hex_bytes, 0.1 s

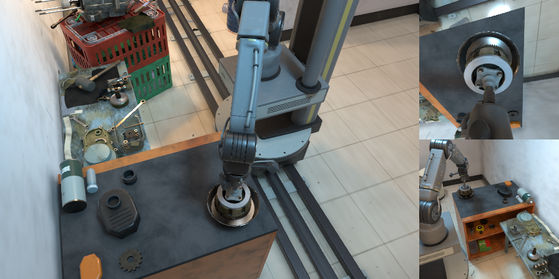R 68 759 449, 0 100 0, 35 0 -94, 0. Base. Camera 946, 0 77 64, 100 0 0

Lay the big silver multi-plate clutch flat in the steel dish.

7FF801840800800800FFF800800800
